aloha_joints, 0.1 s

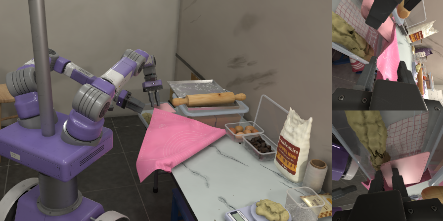R joints -9 74 0 44 -39 90 -26, 565 -158 125, -26 -39 -88, 75 -66 7, 21. L joints 32 77 50 113 -4 -7 -34, 461 -132 136, 29 -88 -37, -42 -47 78, 44. Torso joints 8. Camera -922 -944 892, 81 39 -43, 46 -88 6
[0.561, 1.342, 0.879, 1.977, -0.061, -0.126, -0.590, 0.47, -0.150, 1.284, 0.009, 0.764, -0.678, 1.571, -0.454, 0.22, 0.008]

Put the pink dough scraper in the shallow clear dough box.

[0.561, 1.341, 0.879, 1.977, -0.061, -0.125, -0.590, 0.47, -0.111, 1.283, 0.023, 0.773, -0.669, 1.505, -0.472, 0.00, 0.008]
